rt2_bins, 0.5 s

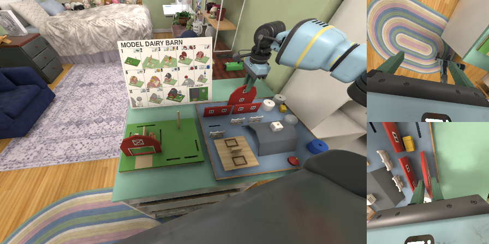R 591 -453 118, 0 0 -100, 98 -18 0, 18. L 403 397 205, 0 0 -100, 0 -100 0, 110. Base. Head -18 50. Camera 198 -24 475, 61 -20 -77, -31 -95 0

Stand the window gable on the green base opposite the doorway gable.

0 128 128 125 128 128 128 255 128 128 128 128 128 128 0 128 128 128 128 128
